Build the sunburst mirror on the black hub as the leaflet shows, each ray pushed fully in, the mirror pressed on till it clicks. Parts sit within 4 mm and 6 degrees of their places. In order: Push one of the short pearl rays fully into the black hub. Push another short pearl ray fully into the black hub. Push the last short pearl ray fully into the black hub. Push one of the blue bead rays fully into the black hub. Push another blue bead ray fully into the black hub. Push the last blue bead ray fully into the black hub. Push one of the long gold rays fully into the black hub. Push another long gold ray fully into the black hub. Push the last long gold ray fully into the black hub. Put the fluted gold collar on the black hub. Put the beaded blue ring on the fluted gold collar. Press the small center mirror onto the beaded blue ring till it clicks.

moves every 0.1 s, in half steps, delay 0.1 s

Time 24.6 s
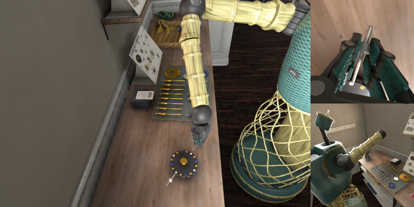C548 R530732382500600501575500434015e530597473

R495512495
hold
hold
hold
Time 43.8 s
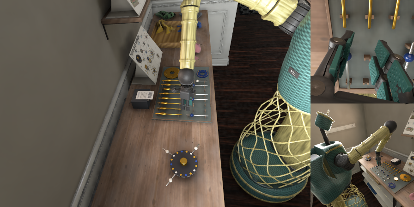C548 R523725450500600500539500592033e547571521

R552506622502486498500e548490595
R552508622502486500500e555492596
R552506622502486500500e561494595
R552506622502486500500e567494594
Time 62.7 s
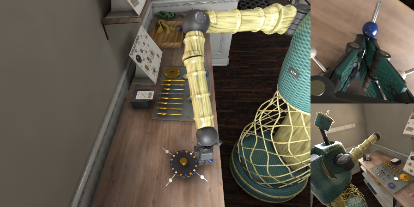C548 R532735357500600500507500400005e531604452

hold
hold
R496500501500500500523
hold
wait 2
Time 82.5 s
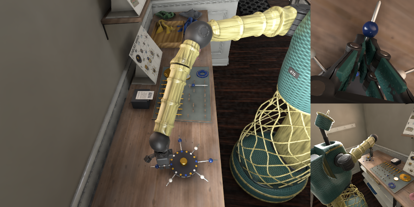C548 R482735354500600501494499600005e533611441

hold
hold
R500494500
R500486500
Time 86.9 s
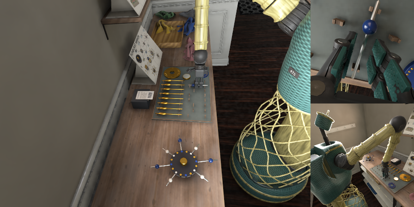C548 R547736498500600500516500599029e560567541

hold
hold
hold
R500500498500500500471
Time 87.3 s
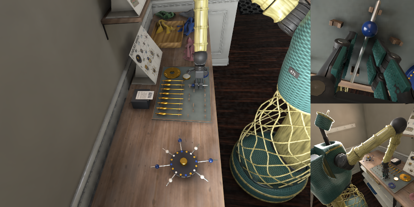C548 R548737498500600500516500599029e560567541

hold
hold
hold
hold
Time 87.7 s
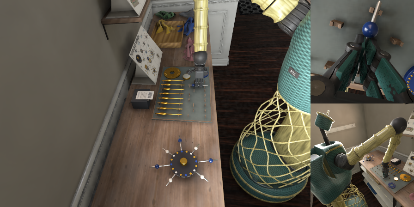C548 R547737498500600500516500599005e559567541

hold
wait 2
R502490500
R502478500
R500454498
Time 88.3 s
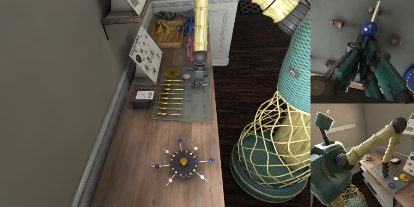C548 R548735498500600500516500599005e561565541

R497434492500498500500
R494438472500492500500
R491454449502486500500
R484476419502478498500e479486444
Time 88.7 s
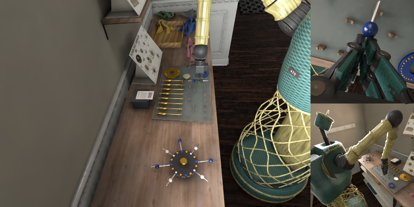C548 R547722492500600501510500600005e565553532

R476492394500470498500e461504432
R472500379498464500500e453512419
R473500368498462500500e453516415
R473498366498462500500e457518417
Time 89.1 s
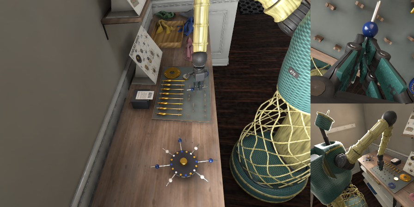C548 R541721467501600501484499599005e555554515

R473500368498462500500e462522422
R473500368498464500500e464526426
R473500368498464500500e467530430
R471500369498462500500e467532432
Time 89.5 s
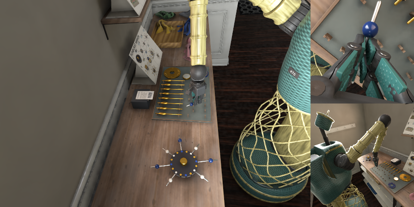C548 R535721438501600501457499590005e547560497

R471500369498462500500e469536431
R471498369498462500500e471538433
R473500368498462502500e473542433
R473500370498462502500e477544430
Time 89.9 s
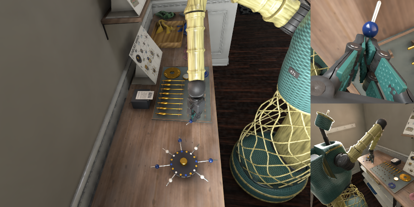C548 R529721409501600501433499574005e540569481

R471500371498464500500e479546430
R471498369498464500500e481550430
R471500369498462500500e484552425
R471500371498462502500e488554423
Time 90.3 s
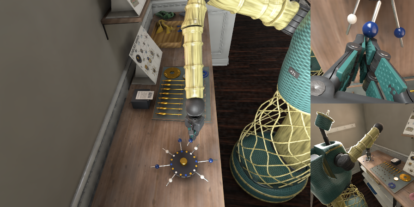C548 R522721380501600501414500552005e536580465

R471500371498462502500e492554422
R471500369498462502500e496558418
R471500369498462502500e501560415
R471500371498464502500e507560412
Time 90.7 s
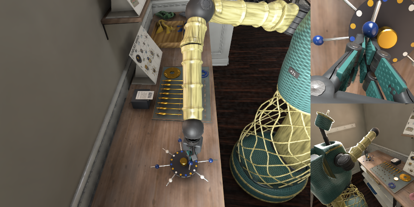C548 R517721355501600501404500528005e535590451

R472502373498464502500e511566412
R473510382498466502500
R475522398498470502500
R481538428498478502500
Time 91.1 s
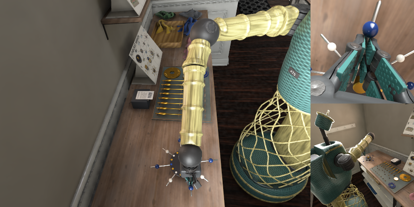C548 R511724325501600501400501499005e538608426

R489550459498488502500
R492550487498494502500e504544481
R495542505e498530500
R496526513e495514509
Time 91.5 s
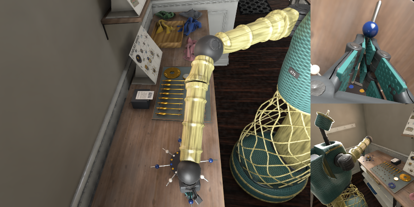C548 R509734320501600501400501493005e540619421

R497510510
hold
hold
R500500500
hold
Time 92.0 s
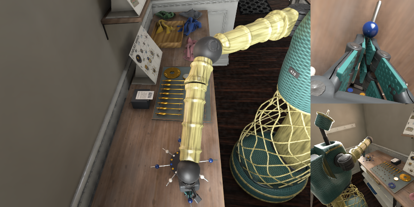C548 R509735321501600501400501493005e539619421

hold
R500500502
R499500504
R498498512
R499498522
R500500530
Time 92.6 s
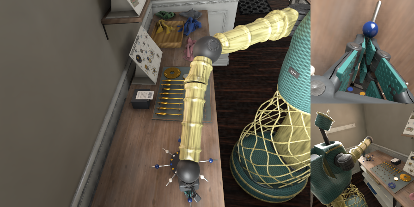C548 R509735323500600501400500493005e539618423

R498500534
R498500531500500500500
R499500524
R500500516e494498517
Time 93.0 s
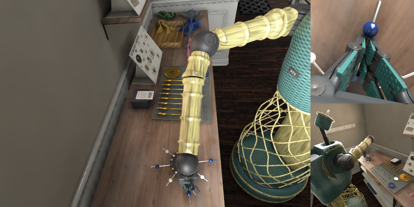C548 R509735329500600500400500493005e537615428

R499500508
hold
R500500502
hold
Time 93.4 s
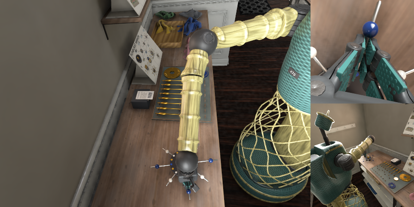C548 R509735331500600500400500493005e536615430

hold
R500500502500500500523
hold
hold
hold
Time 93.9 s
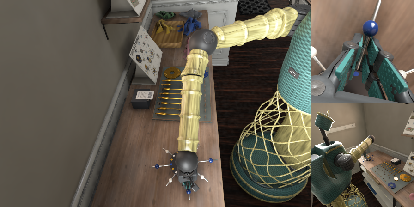C548 R508735331500600500400500493029e536615430

hold
hold
R500494500
R500484500
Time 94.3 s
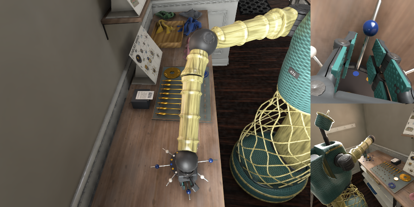C548 R508735331500600500400500493029e536615430

R500466502
R501444504500502500500
R499440520500510500500e495456527
R494454545500522500500e491456541
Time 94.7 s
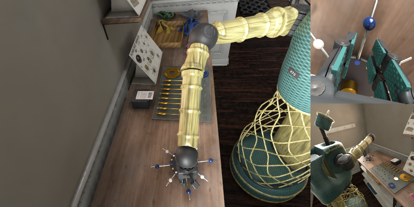C548 R508724333500600500400500496029e536606434

R489476574500536500500e490454560
R485490605500550500500e488450576
R484496625500558498503e489448586
R483498635502564498500e492452592
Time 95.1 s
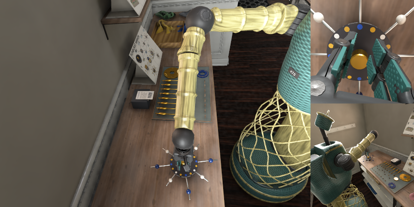C548 R505721355499600500405500532030e534595450

R485500635502566498497e497454589
R483502635500564500500e503452586
R483500635500564500500e507452584
R483498635502566498500e508458582
